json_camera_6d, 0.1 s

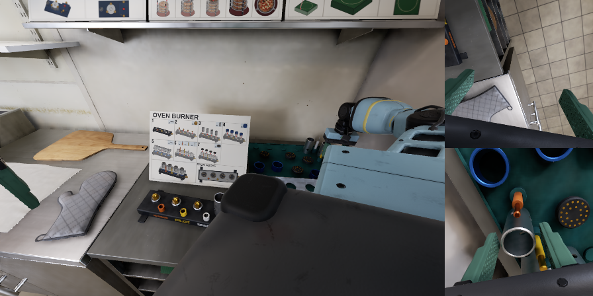R 500 30 738, 0 81 59, -96 -15 22, 52. L -314 104 193, 0 81 59, -57 48 -66, 110. Base. Head -55 36. Camera 537, 0 -81 -59
{"right": {"position": [0.500, 0.030, 0.738], "rotation": [-0.264, 0.567, -0.780, -0.965, -0.152, 0.215], "gripper": 0.052}, "left": {"position": [-0.314, 0.104, 0.193], "rotation": [0.819, 0.339, -0.462, -0.573, 0.483, -0.662], "gripper": 0.110}, "base": [0.000, 0.000, 0.000], "head": [-0.960, 0.629]}

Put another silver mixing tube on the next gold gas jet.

{"right": {"position": [0.500, 0.032, 0.740], "rotation": [-0.263, 0.568, -0.780, -0.965, -0.152, 0.215], "gripper": 0.052}, "left": {"position": [-0.314, 0.104, 0.192], "rotation": [0.819, 0.339, -0.462, -0.573, 0.483, -0.662], "gripper": 0.110}, "base": [0.000, 0.000, 0.000], "head": [-0.958, 0.629]}
